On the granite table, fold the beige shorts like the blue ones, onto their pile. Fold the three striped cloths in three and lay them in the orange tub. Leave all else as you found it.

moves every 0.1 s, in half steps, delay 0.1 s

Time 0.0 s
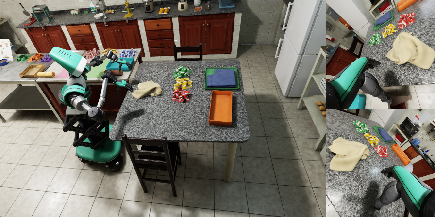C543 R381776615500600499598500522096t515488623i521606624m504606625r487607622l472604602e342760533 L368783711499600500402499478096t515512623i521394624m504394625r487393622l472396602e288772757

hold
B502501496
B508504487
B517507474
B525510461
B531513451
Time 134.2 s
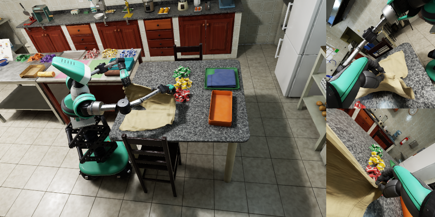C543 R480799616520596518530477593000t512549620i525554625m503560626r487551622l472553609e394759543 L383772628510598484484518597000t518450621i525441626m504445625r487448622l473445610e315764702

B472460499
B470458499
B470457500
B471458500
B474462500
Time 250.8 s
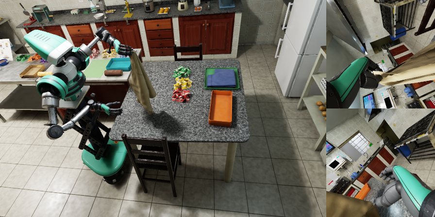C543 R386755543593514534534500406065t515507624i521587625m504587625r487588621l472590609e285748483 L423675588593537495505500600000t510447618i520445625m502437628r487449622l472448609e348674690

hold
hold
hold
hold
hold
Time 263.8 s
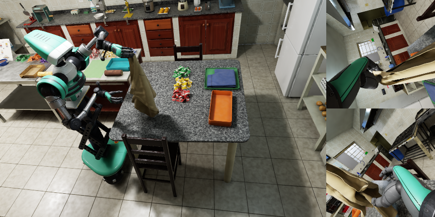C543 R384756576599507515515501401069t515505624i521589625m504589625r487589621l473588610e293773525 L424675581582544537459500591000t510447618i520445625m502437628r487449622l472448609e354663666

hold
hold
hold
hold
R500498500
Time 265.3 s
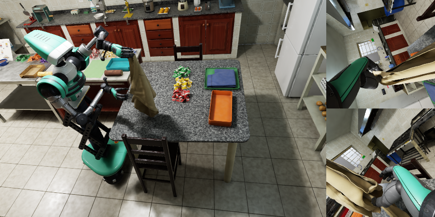C543 R398752579600507504504500400067t515506624i521588625m504588625r487588621l474587610e303771536 L424675581582544537459500591000t510447618i520445625m502437628r487449622l472448609e354663666

R537494498500504500500
R535494498500504500500t500501500r500499500l499502499
R537494496500504500500i500499500m500499500l499503499
R537496496500504500500
R537496496500504500500
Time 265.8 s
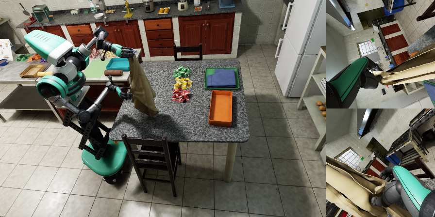C543 R408751578600507499500500400066t515507624i521587625m504587625r487587621l473586610e309769541 L424675581582544537459500591000t510447618i520445625m502437628r487449622l472448609e354663666

R535496498500504500500l499504499e526486509
R529496497500504500500e528484504
R520498497e524486498
R510500497l501500500
R503500499l500499500
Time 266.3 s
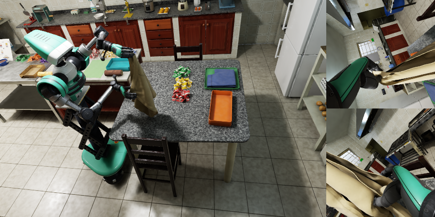C543 R415750577600507496496500400065t515507624i521587625m504587625r487587621l472590609e316766543 L424675581582544537459500591000t510447618i520445625m502437628r487449622l472448609e354663666

hold
hold
hold
Rl500502499
hold
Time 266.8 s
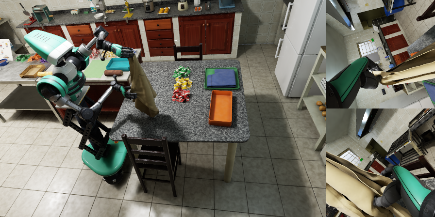C543 R415750577600507496497500400065t515507624i521587625m504587625r487587621l473586610e316765543 L424675581582544537459500591000t510447618i520445625m502437628r487449622l472448609e354663666

hold
Rl499502499
hold
Rl499505499
hold
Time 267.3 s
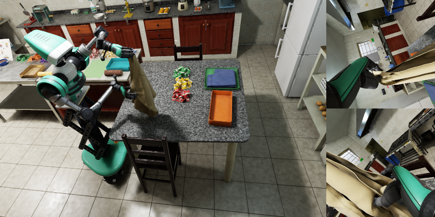C543 R415750577600507497497500400065t515507624i521587625m504587625r487587621l473583611e316765542 L424675581582544537459500591000t510447618i520445625m502437628r487449622l472448609e354663666

hold
Rl499503499
hold
hold
Rl500503499
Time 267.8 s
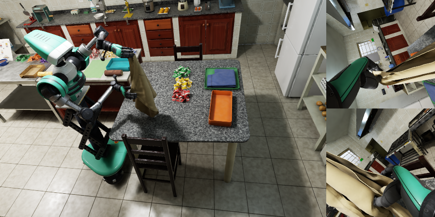C543 R415750577600507497497500400065t515507624i521587625m504587625r487587621l473587610e316765542 L424675581582544537459500591000t510447618i520445625m502437628r487449622l472448609e354663666

hold
hold
hold
Rl499501500
hold
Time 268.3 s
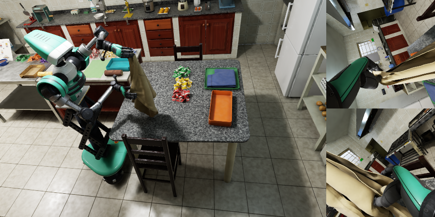C543 R415750577600507497497500400065t515507624i521587625m504587625r487587621l473589609e316765542 L424675581582544537459500591000t510447618i520445625m502437628r487449622l472448609e354663666

hold
hold
Rl501499500
hold
hold
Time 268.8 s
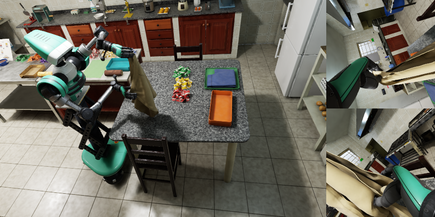C543 R415750577600507497497500400065t515507624i521587625m504587625r487587621l472589609e316765542 L424675581582544537459500591000t510447618i520445625m502437628r487449622l472448609e354663666

hold
hold
hold
hold
hold
hold
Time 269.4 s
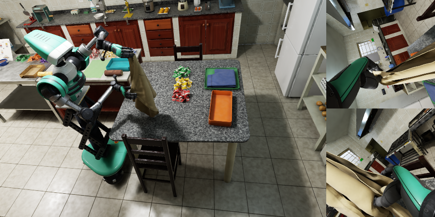C543 R415750577600507497497500400065t515507624i521587625m504587625r487587621l473589609e316765542 L424675581582544537459500591000t510447618i520445625m502437628r487449622l472448609e354663666

hold
hold
hold
hold
hold
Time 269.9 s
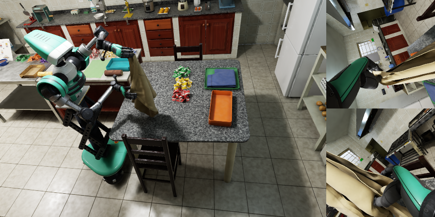C543 R415750577600507497497500400065t515507624i521587625m504587625r487587621l473589609e316765542 L424675581582544537459500591000t510447618i520445625m502437628r487449622l472448609e354663666

hold
hold
Rt500502500i500499500r500496500l500497500
R498498499t500511500i500494500m500497500r500494500l500495500
R499498497t500502500i500499500m500499500r500497500l500498500
